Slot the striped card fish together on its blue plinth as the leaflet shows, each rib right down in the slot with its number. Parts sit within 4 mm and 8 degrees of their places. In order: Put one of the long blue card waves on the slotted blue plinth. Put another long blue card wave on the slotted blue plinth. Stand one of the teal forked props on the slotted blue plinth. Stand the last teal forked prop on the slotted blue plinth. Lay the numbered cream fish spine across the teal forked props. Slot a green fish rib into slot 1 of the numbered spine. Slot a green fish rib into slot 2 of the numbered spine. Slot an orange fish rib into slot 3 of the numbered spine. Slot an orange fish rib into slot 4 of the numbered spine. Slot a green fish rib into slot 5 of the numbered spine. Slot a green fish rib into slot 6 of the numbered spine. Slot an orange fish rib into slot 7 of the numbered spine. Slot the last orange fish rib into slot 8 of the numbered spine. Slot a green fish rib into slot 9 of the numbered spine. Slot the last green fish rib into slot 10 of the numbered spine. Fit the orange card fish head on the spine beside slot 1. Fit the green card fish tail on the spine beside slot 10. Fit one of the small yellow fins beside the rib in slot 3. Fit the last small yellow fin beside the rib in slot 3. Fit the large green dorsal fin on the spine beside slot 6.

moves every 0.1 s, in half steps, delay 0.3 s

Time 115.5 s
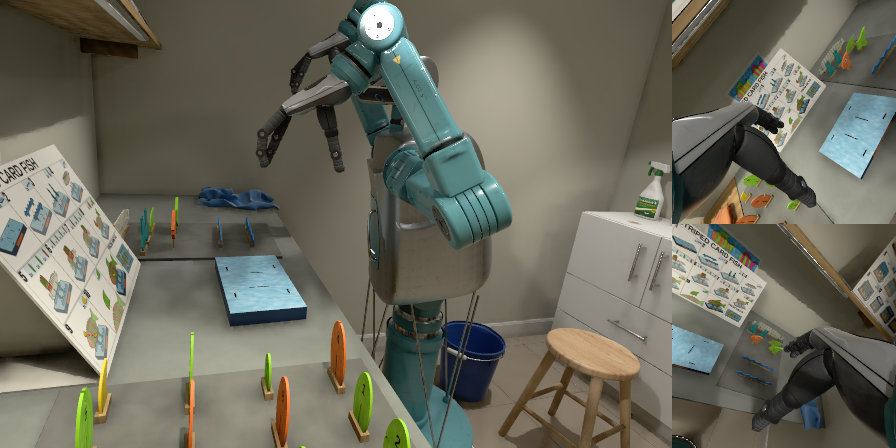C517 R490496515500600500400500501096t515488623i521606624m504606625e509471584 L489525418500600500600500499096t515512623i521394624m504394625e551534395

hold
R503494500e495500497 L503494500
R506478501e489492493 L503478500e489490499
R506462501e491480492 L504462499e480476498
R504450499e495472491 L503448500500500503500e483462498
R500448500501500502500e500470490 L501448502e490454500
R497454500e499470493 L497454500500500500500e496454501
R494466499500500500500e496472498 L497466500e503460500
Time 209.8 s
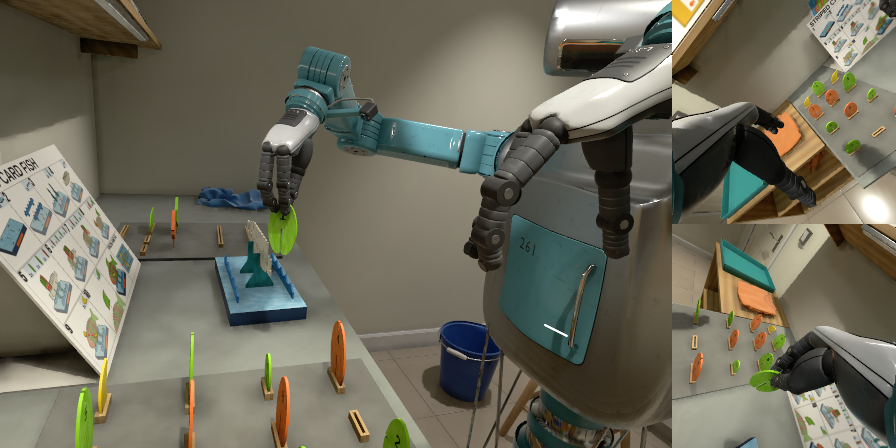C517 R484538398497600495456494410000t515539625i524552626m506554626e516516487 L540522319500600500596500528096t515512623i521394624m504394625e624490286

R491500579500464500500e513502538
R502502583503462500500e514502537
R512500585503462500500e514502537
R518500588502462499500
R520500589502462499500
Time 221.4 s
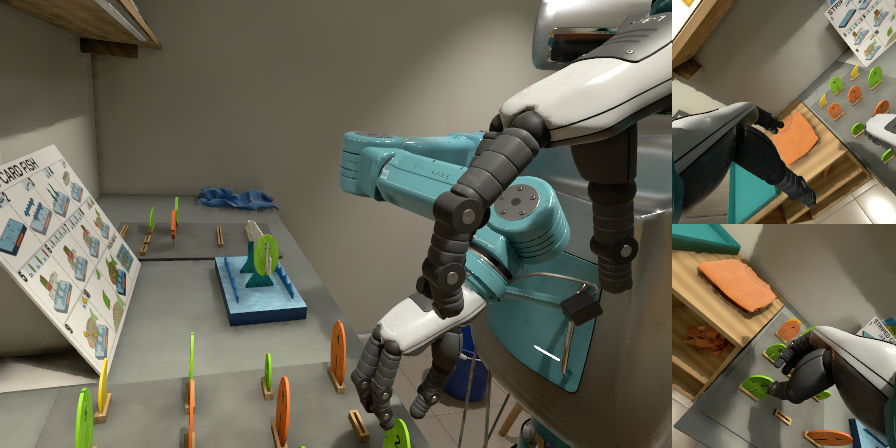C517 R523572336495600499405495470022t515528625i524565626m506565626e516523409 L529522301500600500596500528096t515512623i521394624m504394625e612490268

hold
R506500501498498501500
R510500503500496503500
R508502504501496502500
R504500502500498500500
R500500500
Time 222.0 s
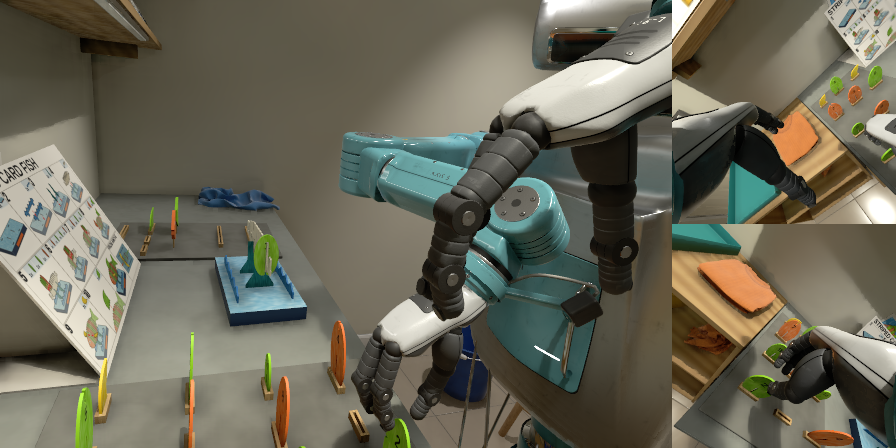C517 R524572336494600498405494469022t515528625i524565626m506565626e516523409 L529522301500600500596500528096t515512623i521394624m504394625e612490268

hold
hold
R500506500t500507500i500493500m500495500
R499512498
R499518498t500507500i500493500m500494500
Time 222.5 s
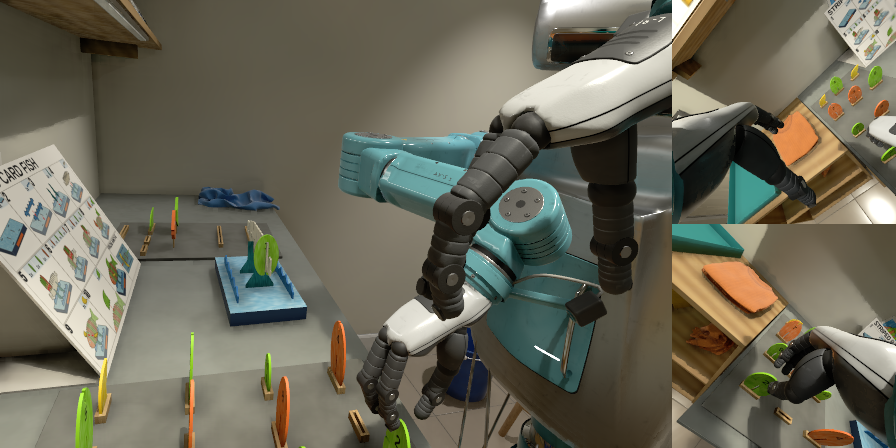C517 R524572336494600498405494468022t515528625i524565626m506565626e515523409 L529522301500600500596500528096t515512623i521394624m504394625e612490268

R499522498t500506500i500493500m500494500
R500520500t500506500i500493500m500494500
R498512501t500506500i500493499m500494500
R500506500i500496499m500494500
Rt501506498i499496498m500499499
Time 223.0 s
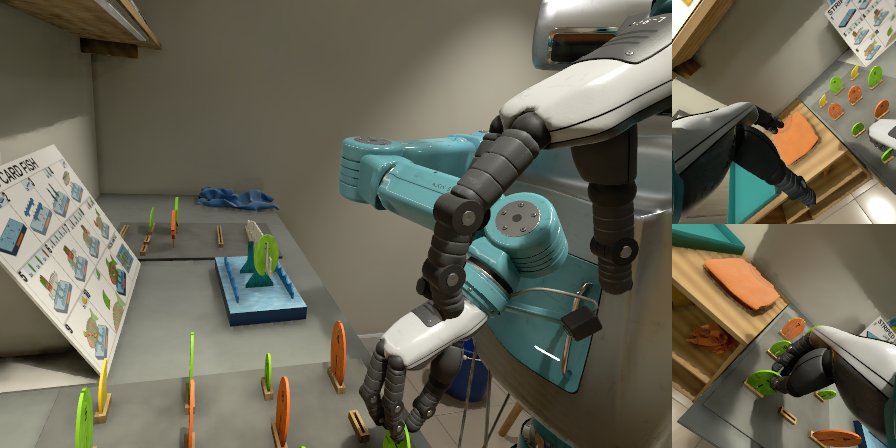C517 R524577336494600498405494468003t515538625i524555627m506556626e516525409 L529522301500600500596500528096t515512623i521394624m504394625e612490268

hold
hold
hold
hold
hold
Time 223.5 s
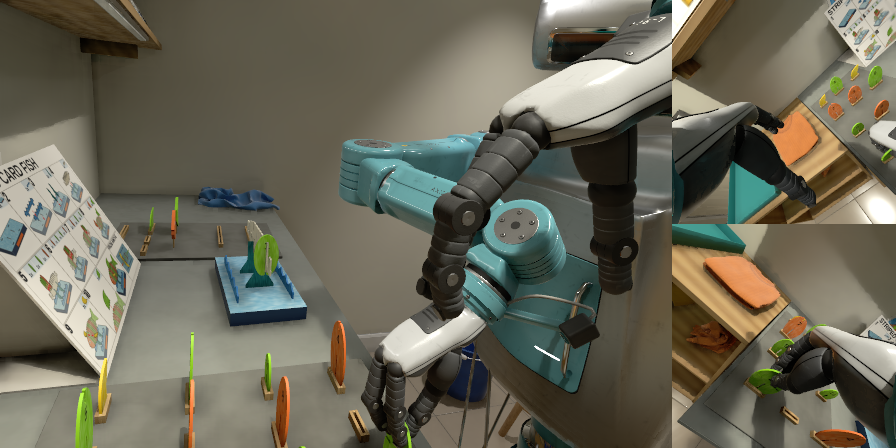C517 R524578336494600498405494468000t515539625i525553626m506554625e516526409 L529522301500600500596500528096t515512623i521394624m504394625e612490268

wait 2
R498498501
R497496500
R497488500
R499478498
R498464501500498500500
R497452505500496500500
R489438519500492500500e481456525
R482426532502486499500e474430544
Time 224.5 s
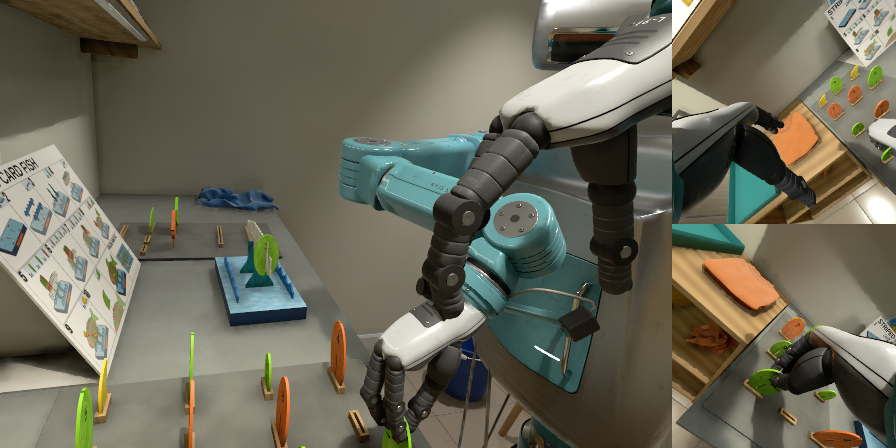C517 R523574336494600498405494468000t515539625i525553626m506555625e515524410 L529522301500600500596500528096t515512623i521394624m504394625e612490268

R475418548502478499500e469412568
R470414559500472500500e468418589
R470414565500472500500e470440598
R467416565502472499500e476458598
R466416563502470499500e480476597
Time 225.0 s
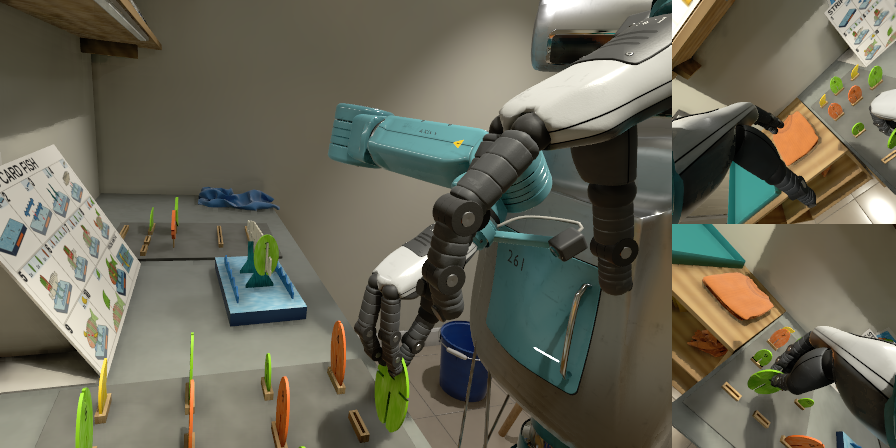C517 R520558342494600498409494458000t515539625i525553626m506555626e510511419 L529522301500600500596500528096t515512623i521394624m504394625e612490268

R466416563502470499500e485488594
R465424566500470500500
R465438569500470500500
R462460574502468499500
R458480579502464499500
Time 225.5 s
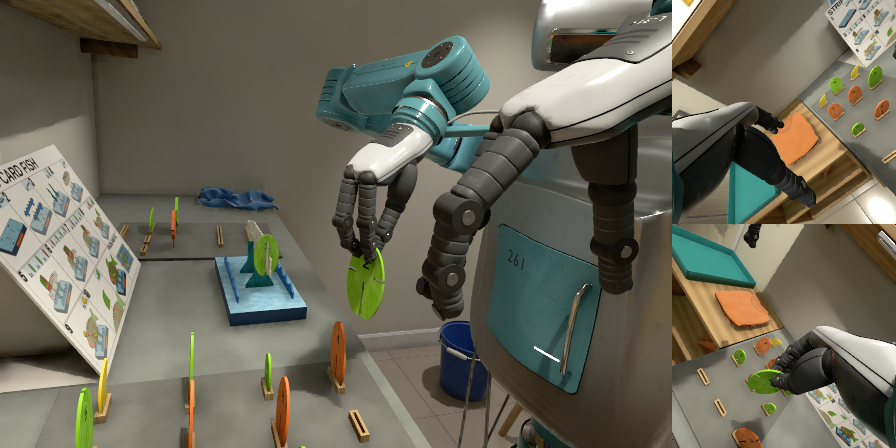C517 R511534361495600496425494434000t515539625i525553626m506555626e504500449 L529522301500600500596500528096t515512623i521394624m504394625e612490268

R456492583502462499500
R458498585500462500500
R458500582500462500500
R456500583500462500500
R456500583503462500500
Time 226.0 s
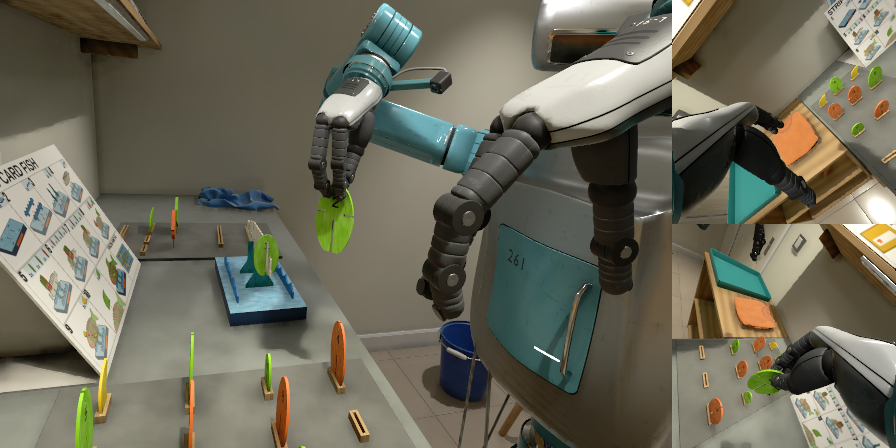C517 R501526381497600495450494414000t515539625i525553626m506555626e506508475 L529522301500600500596500528096t515512623i521394624m504394625e612490268

R456502583503460500500e524522555
R456502583502460499500
R458500585500462500500
R456500583501462502500
R456504583501462502500
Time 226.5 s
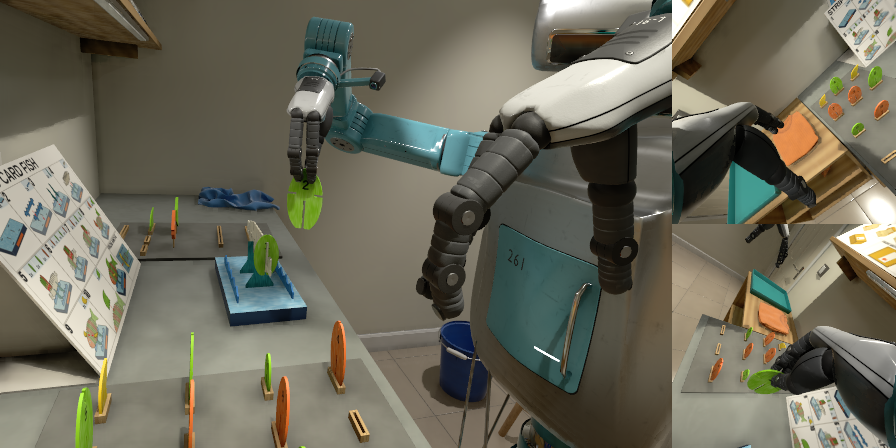C517 R490526403499600494482494402000t515539625i525553626m506555626e511515490 L529522301500600500596500528096t515512623i521394624m504394625e612490268

R458516582502462499500m500497498e506502511
R459528581503462500500e505500509
R462542574503466500500
R469552563501470502500
R478554543501480502500
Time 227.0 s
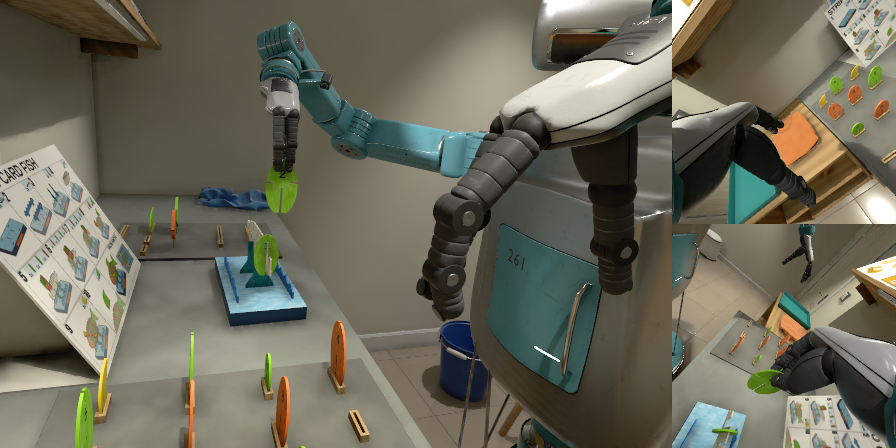C517 R479528425502600494516493402000t515539625i525553626m506555625e514518495 L529522301500600500596500528096t515512623i521394624m504394625e612491268

R487548523503488500500
R495534509
R498520501
R500510500
hold
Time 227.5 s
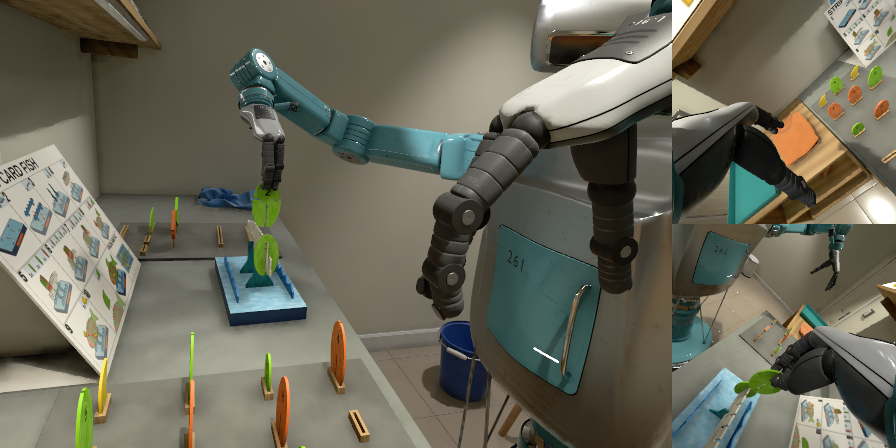C517 R473541437502600495536494407000t515539625i525553626m507555625e514522496 L529522301500600500596500528096t515512623i521394624m504394625e612491268

hold
hold
hold
R500502500500504500500
R500504500502510499500
R500508503502512499500t502506498m500499499
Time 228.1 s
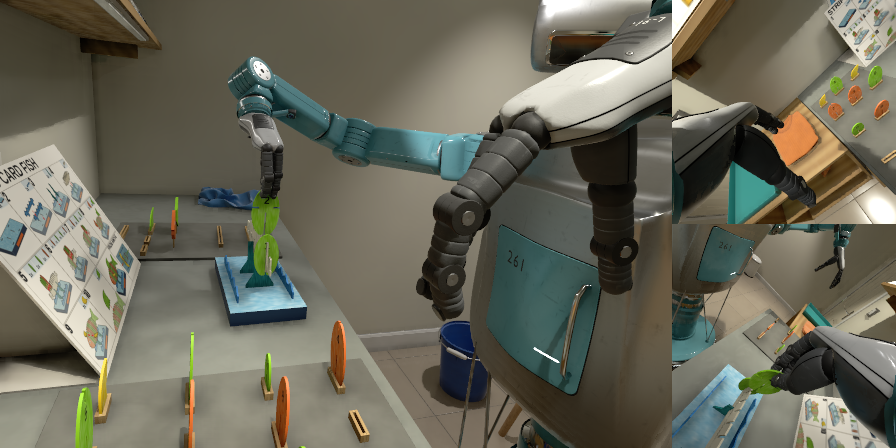C517 R473543438502600495535495407000t515539625i525553626m507555625e514523496 L529522301500600500596500528096t515512623i521394624m504394625e612491268

R500512503502510499500
R501518502502506499500
R500524500
R500528500
R500530500
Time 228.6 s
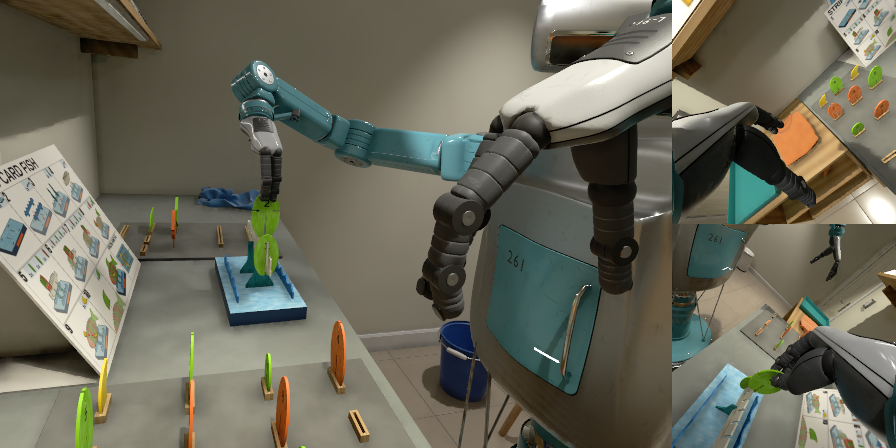C517 R473545438503600497528496404000t515540625i525553626m507555625e516524498 L529522301500600500596500528096t515512623i521394624m504394625e612491268

R500528500
R500520500
R500510500
hold
hold
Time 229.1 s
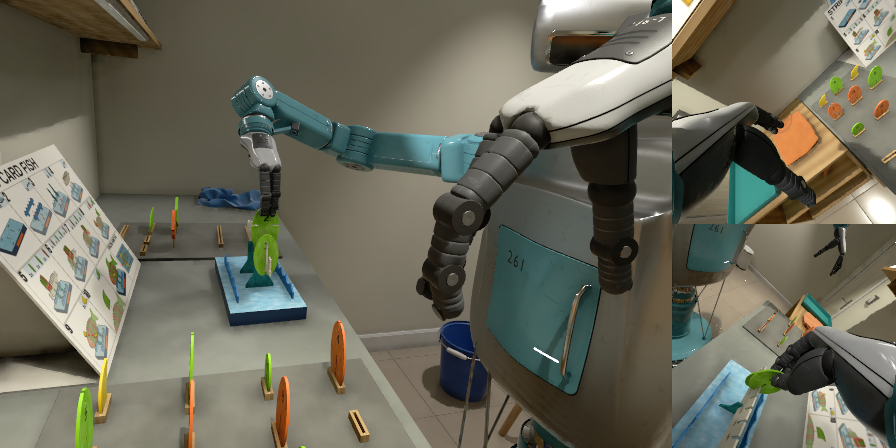C517 R473552438503600497528496404000t515540625i525553626m507555625e517527499 L529522301500600500596500528096t515512623i521394624m504394625e612491268

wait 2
R497500500501504494500
R492502499503506490500
R489504499501504489500
R490504497503504490500
R496506498
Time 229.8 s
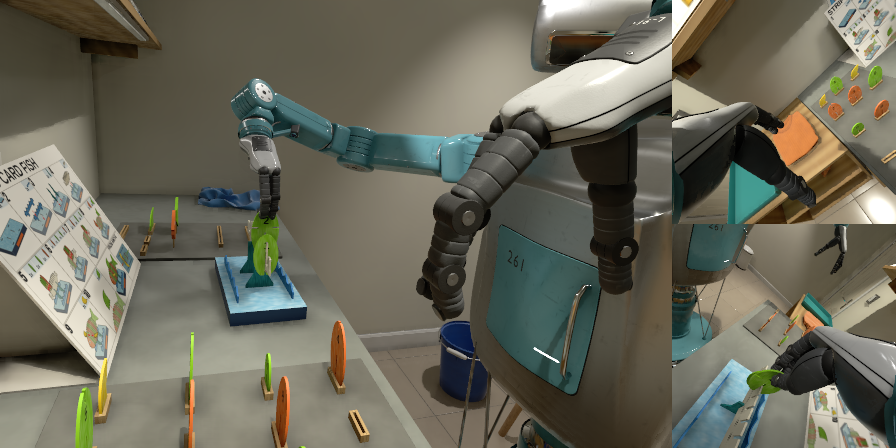C517 R473552438505600497526496404000t515540625i525553626m507555625e516527498 L529522301500600500596500528096t515512623i521394624m504394625e612491268

R500506497
R500508497
R500508497
R500508500
R502508503498500504500
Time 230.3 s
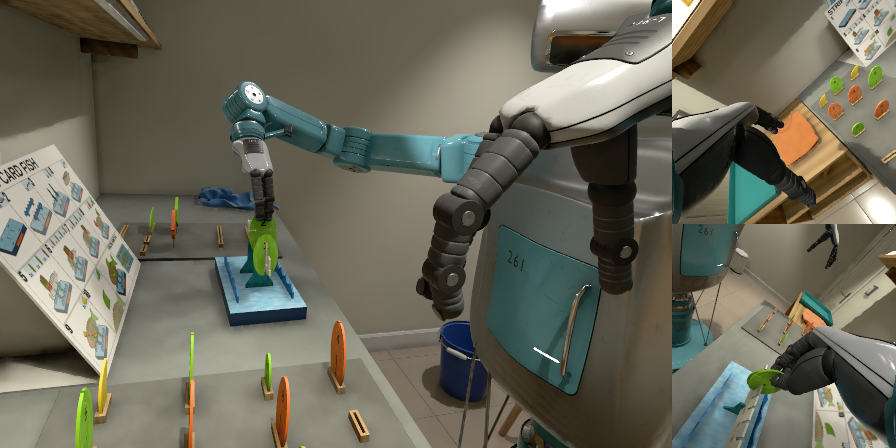C517 R471554437511599498523496403000t515540624i525553626m507555625e515527496 L529522301500600500596500528096t515512623i521394624m504394625e612491268

R507506505496500508500
R508504504495500509500e519496523
R507502502
R503500500500500503500
hold
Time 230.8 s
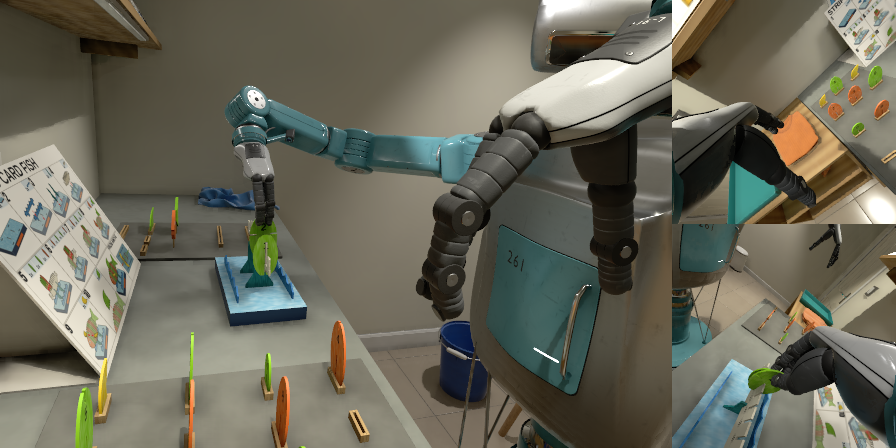C517 R472556438507600497524495403000t515540624i525553626m507556625e517528499 L529522301500600500596500528096t515512623i521394624m504394625e612490268

hold
hold
R501502502
R500504500
hold
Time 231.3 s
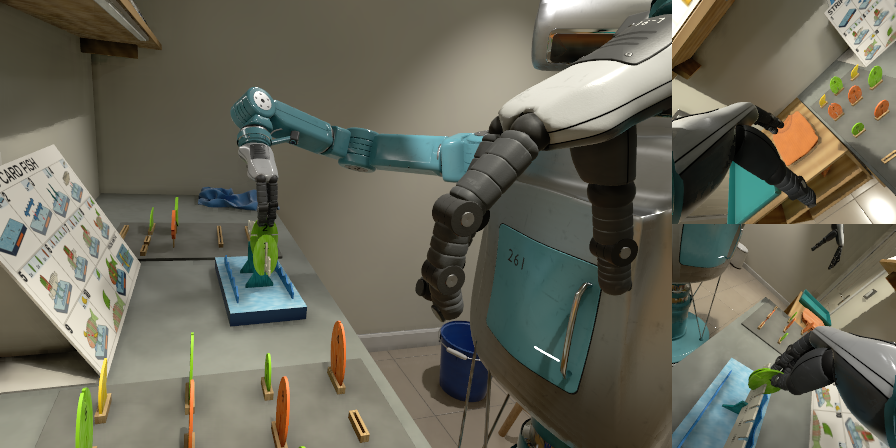C517 R473556438505600496524495403000t515540624i525553626m507556625e518527500 L529522301500600500596500528096t515512623i521394624m504394625e612490268

hold
hold
hold
hold
hold
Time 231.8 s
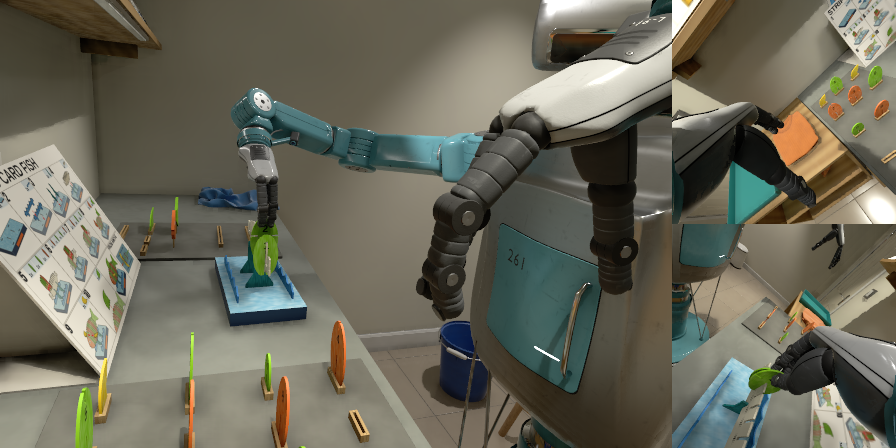C517 R473556438505600496524495403000t515540624i525553626m507556625e518528500 L529522301500600500596500528096t515512623i521394624m504394625e612490268

hold
R500514500t501503499i499499500m500499500
R500528500t500499500i500499500m500499500
R501528502i500501500m500501500
R500516503t500499500i500502500m500502500
R500500503t500498500i500503500m500503500
R500490503t500497500i500503500m500503500
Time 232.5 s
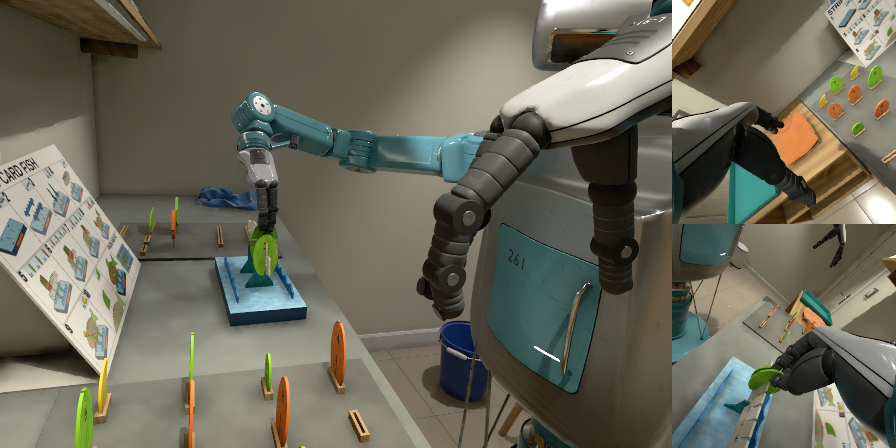C517 R473560438505600496524495403001t515538625i525553626m507556625e518529500 L529522301500600500596500528096t515512623i521394624m504394625e612490268

R500484503t500495500i500506500m500504500
R498482501i500504500m500502500
R499486498
R500492500i499501499
hold
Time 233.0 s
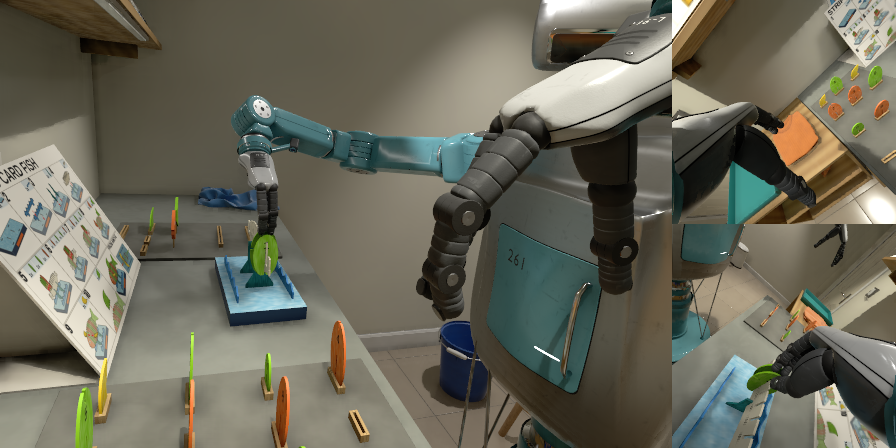C517 R473559439505600496524495403010t515534625i524559626m507560625e518528500 L529522301500600500596500528096t515512623i521394624m504394625e612490268

R500498500
hold
hold
hold
R499494496500502500500t500495499i500505500m500505500
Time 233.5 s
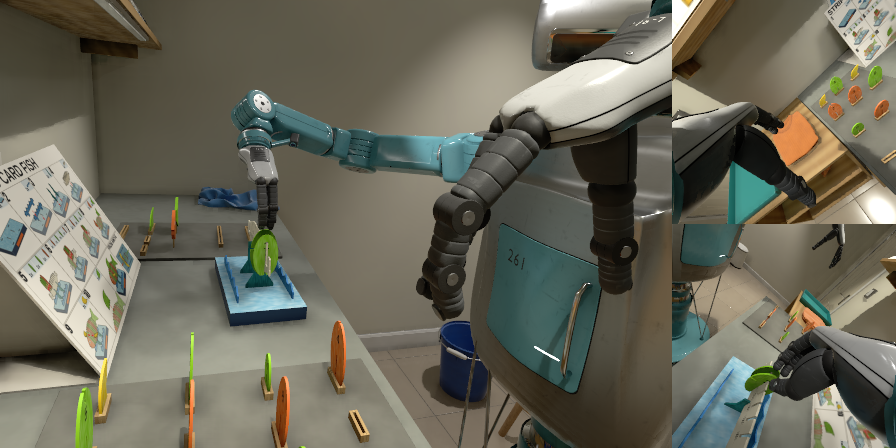C517 R472557438505600496524495403013t515533625i523561625m507561625e518528500 L529522301500600500596500528096t515512623i521394624m504394625e612490268

R498486488500506500500t500495499
R499480470500514500500t500496500
R500478452500522500500
R499480434498530501500
R497484423500534503500
R498486417501536502500
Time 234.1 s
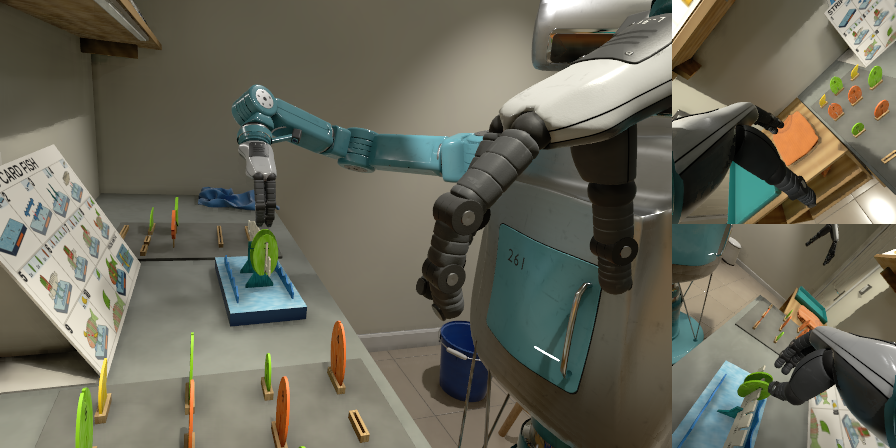C517 R472554433505600496515495401023t515528624i524565625m507565625e517527499 L529522301500600500596500528096t515512623i521394624m504394625e612490268

R498486417500538500500e483486475
R498488417498538501500
R498490417498538501500
R498496417498538501500
R498500417500538503500
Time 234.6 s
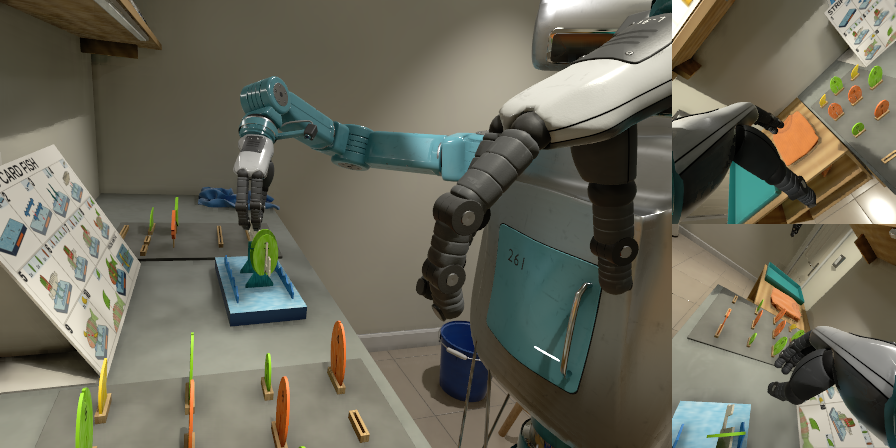C517 R471550412502600495482496402023t515528624i524566625m507566625e512525492 L529522301500600500596500528096t515512623i521394624m504394625e612490268

R499498419500538503500
R500498416498538501500
R500500416498538501500
R498502417500538503500e480482429
R498504417501538502500
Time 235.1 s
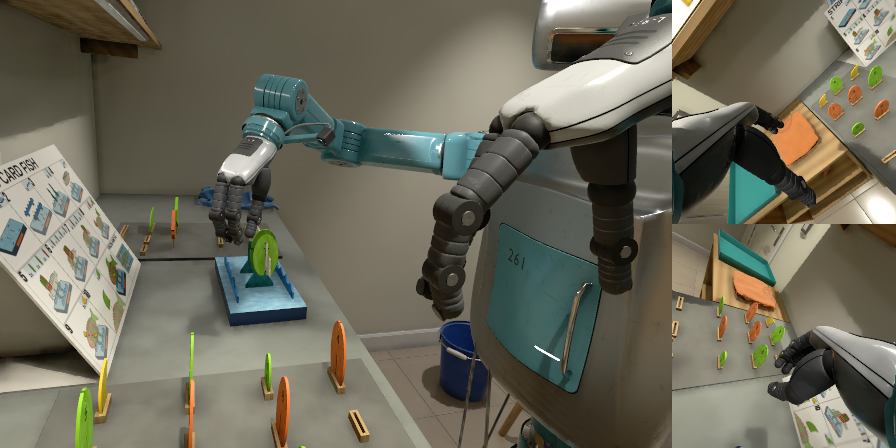C517 R471549390499600495450495414023t515528624i524566625m507566625e506523479 L529522301500600500596500528096t515512623i521394624m504394625e612490268

R498510417501538502500
R498520417498538501500
R498530417498538501500
R498536417500538503500
R498540417501536502500
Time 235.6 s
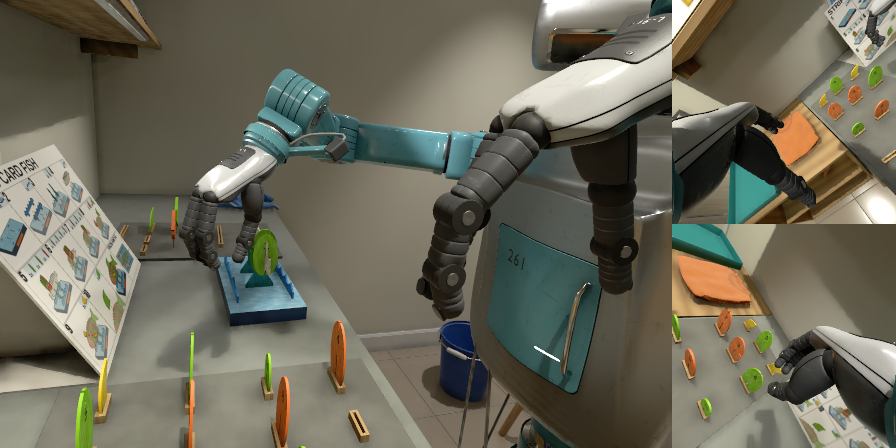C517 R470551368497600496424495435023t515528624i524566625m507566625e501519457 L529522301500600500596500528096t515512623i521394624m504394625e612490268

R499542422501534502500
R500544429500532503500e525508406
R499548447498526501500
R498548466498516501500
R498542484
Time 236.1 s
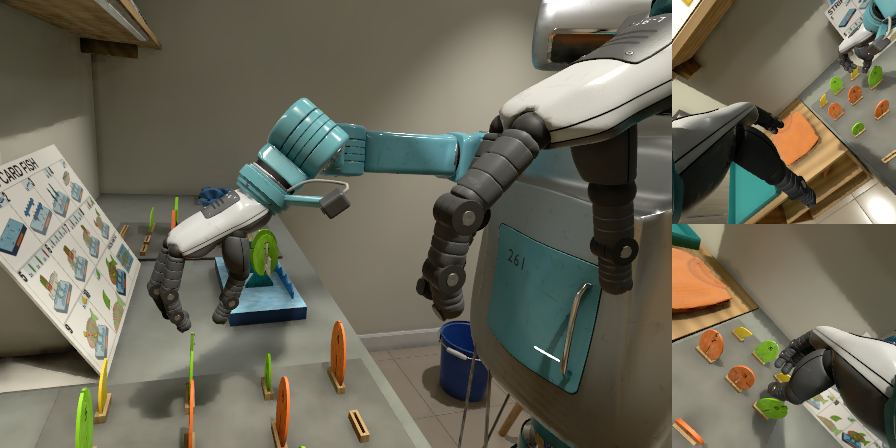C517 R469562347495600498407494463023t515528624i524566625m507566625e505522430 L529522301500600500596500529096t515512623i521394624m504394625e612490268

R498528494
R498514501500500500500
hold
hold
hold
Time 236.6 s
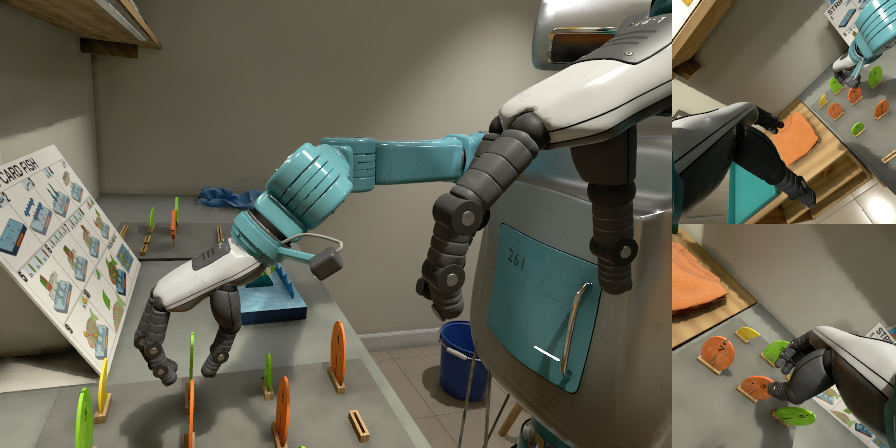C517 R469570342494600498405494469023t515528624i524566625m507566625e508525424 L529522301500600500596500528096t515512623i521394624m504394625e612490268

R500506500500502500500t501506500i500497500m499495500
R501514502
R501522502t500505500i500496500m500495500
R500524500t500504500i500496500m500495500
R500520500t500504500i500496500m500495500
R500514500t500504500i500496500m500495500
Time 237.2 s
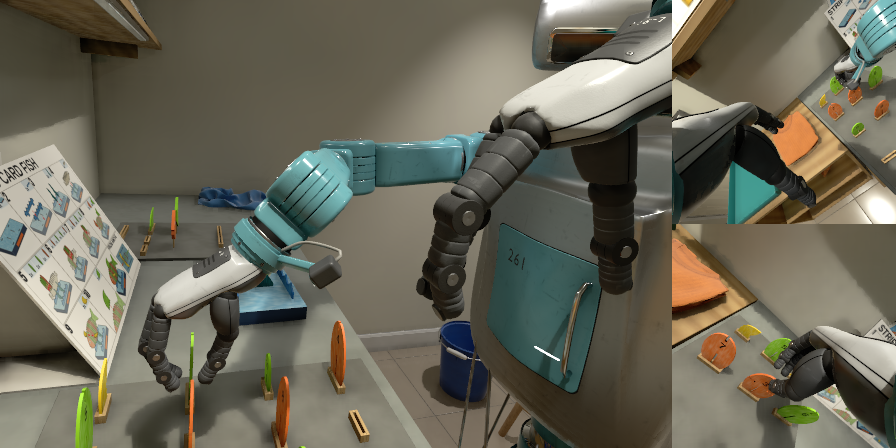C517 R469573343494600498405494470014t515533624i524563625m506561625e508527424 L529522301500600500596500528096t515512623i521394624m504394625e612490268

R498508501t500505500i500496500m500495500
Rt500505500i500496500m500495500
Rt500505500i500496500m500498500
Rt500500499i500496500m500500499
R500500500t500499499i500495500m500500499
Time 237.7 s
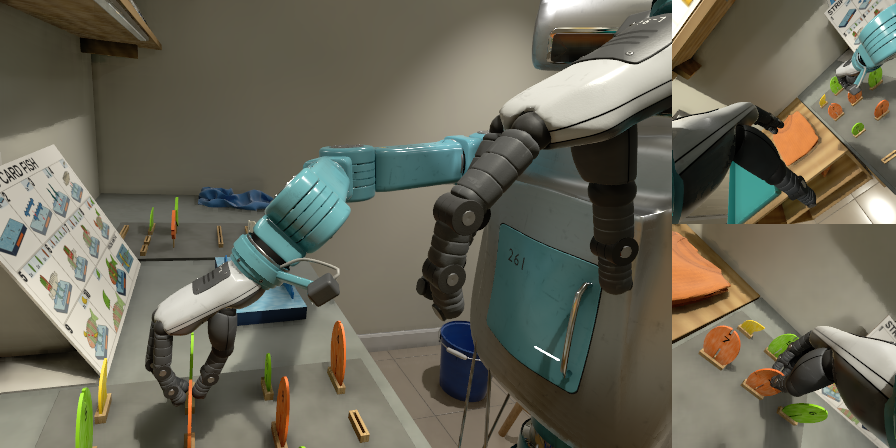C517 R469576343494600498405494470002t515538625i524557625m506554626e508529424 L529522301500600500596500528096t515512623i521394624m504394625e612490268

Rt500506498i500499499m500496498
Rt500508498m500496499
hold
Rt500506499
hold
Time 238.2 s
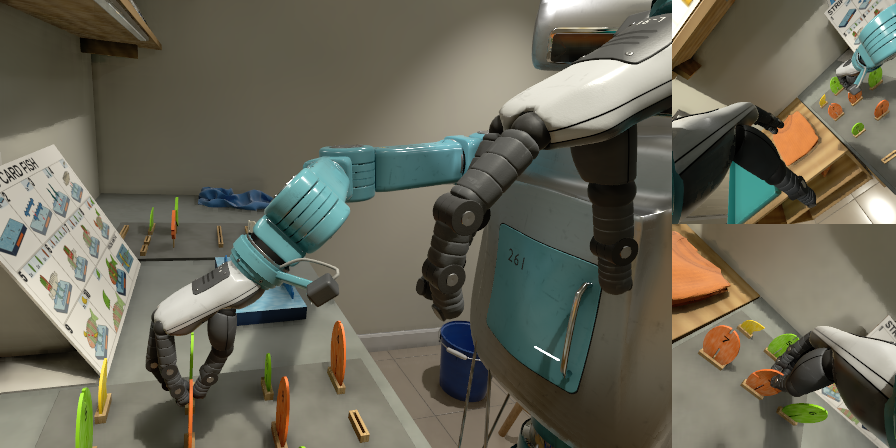C517 R469576343494600498405494470000t515539624i524554625m507554625e508529424 L529522301500600500596500528096t515512623i521394624m504394625e612490268

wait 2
R500496500
R500490500
R500478500
R500466500
R501450507500498500500e493470508
R500438516500494500500e489462522
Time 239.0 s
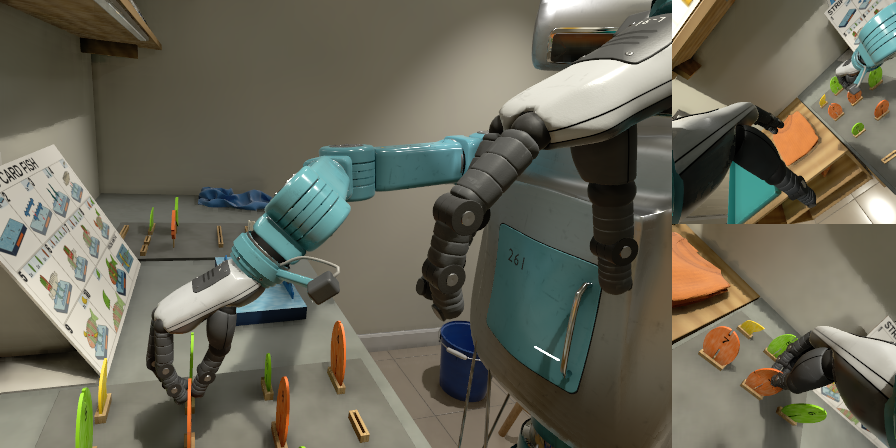C517 R469575343494600498405494470000t515540625i524555625m507554626e508528424 L529522301500600500596500528096t515512623i521394624m504394625e612490268

R499424531500486500500
R502414544500478500500
R502408554500474500500
R500408558502472499500
R500408561502472499500
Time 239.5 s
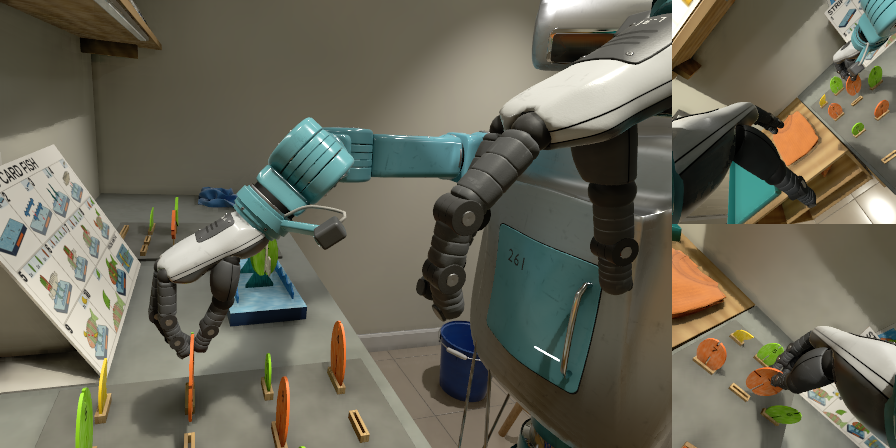C517 R469559347494600497407493464000t515540625i524555625m507554626e504519432 L529522301500600500596500528096t515512623i521394624m504394625e612490268

R500406561502472499500e495458565
R502408560502472499500t501505499m499496498e500458561
R502410560499472498500
R500426564499470498500
R501444568502468499500
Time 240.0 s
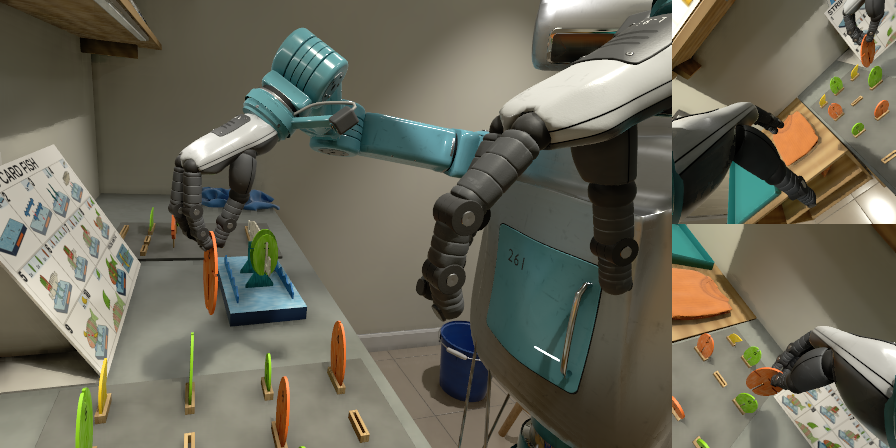C517 R469535363494600497419494442000t515540625i524555625m507554626e502509450 L529522301500600500596500528096t515512623i521394624m504394625e612490268

R500468574502466499500
R501486578502464499500
R501498581502462499500
R501500581500462500500
R501500581499462498500
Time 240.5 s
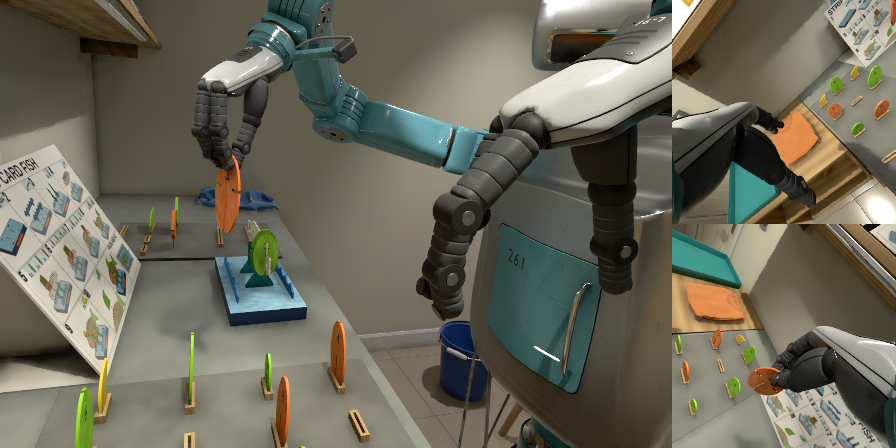C517 R470520381496600495439494421000t516540625i524555625m506553626e503508466 L529522301500600500596500528096t515512623i521394624m504394625e612490268

R501500581502462499500e515512554
R501502581502462499500
R502500580502462499500
R499500580502462499500
R499500580502462499500
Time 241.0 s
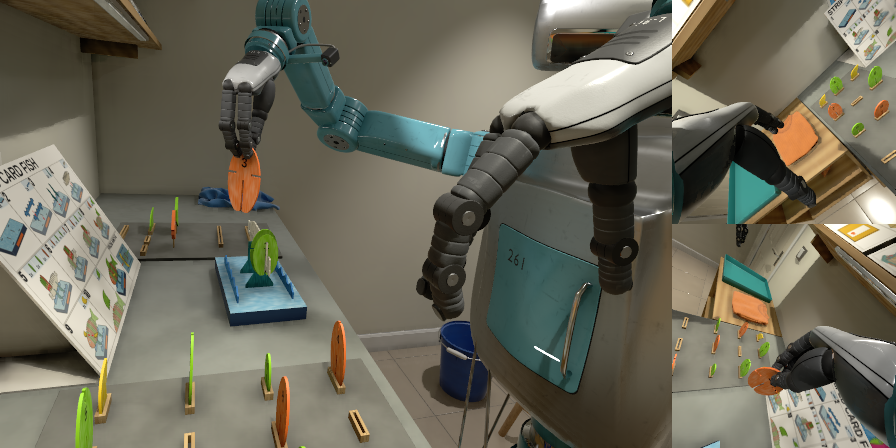C517 R470520402498600494470494405000t516540625i524555625m506553626e507513481 L529522301500600500596500528096t515512623i521394624m504394625e612491268

R501504581502462499500
R501510578500462500500
R501528576502464499500
R500546574502466499500
R501562566502470499500
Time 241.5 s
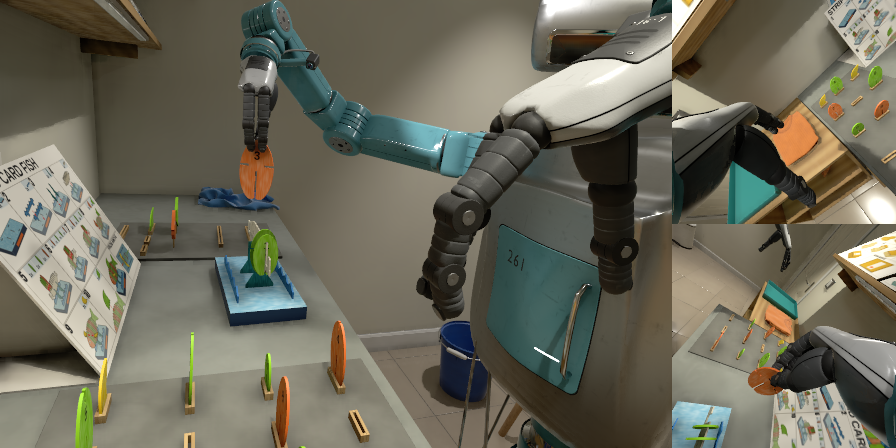C517 R471520423500600494504494400000t516540625i524555625m506553626e510516488 L529522301500600500596500528096t515512623i521394624m504394625e612490268

R499570554502474499500e516524526
R500564536503482500500
R501552520501490502500
R501536507
R500522503
